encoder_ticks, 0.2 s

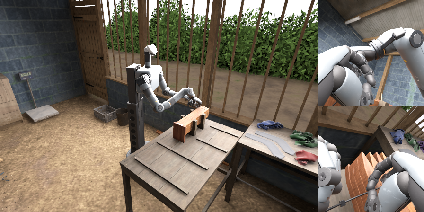R joints 30 11 -40 99 9 -81 33, 582 19 960, 0 -1 -100, 95 32 0, 0, tips 17 39 108, 24 49 109, 6 44 65, -13 42 57. L joints 14 12 0 73 128 -87 -44, 487 51 982, -40 -92 1, -65 27 -71, 0, tips 13 -43 107, 24 -48 109, 6 -45 63, -14 -43 56. Torso joints 728. Base. Camera 719 -1724 1815, -27 86 -44, 95 30 0
2387,2175,1593,3179,2145,1128,2427,0,17,39,108,24,49,109,6,44,65,-13,42,57,2203,2182,2045,2875,3507,1061,1543,0,13,-43,107,24,-48,109,6,-45,63,-14,-43,56,728,0,0,2048

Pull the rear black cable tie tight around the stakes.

2403,2175,1608,3162,2153,1127,2425,0,19,47,103,23,42,103,6,45,63,-13,42,57,2196,2184,2042,2889,3507,1064,1548,0,18,-49,104,23,-41,103,6,-45,63,-13,-43,56,728,0,0,2048
